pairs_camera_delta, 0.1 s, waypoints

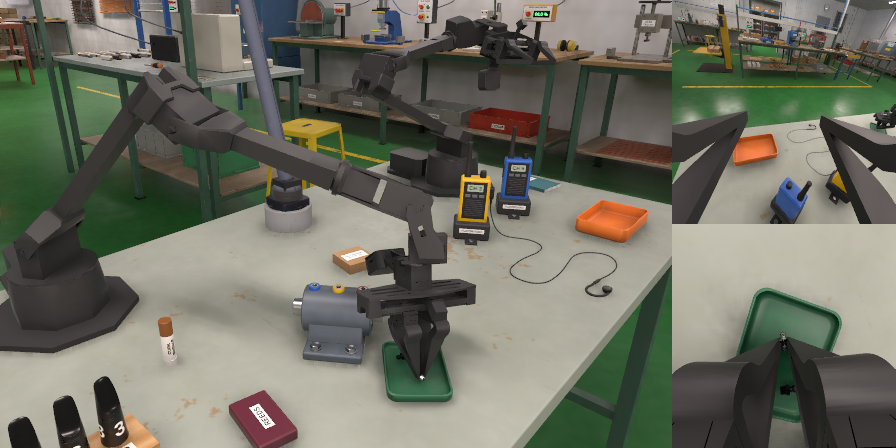R 104 181 680, 2 99 12, -93 7 -36, 6. L 428 -342 1132, 43 57 -70, -88 11 -46, 66. Camera 1250, 0 -92 -39

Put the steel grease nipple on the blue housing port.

R: position x=+1 y=-14 z=-5 grip=-6 | L: position x=+0 y=+0 z=+0 rotation rx=-0.1 ry=+0.1 rz=+0.1
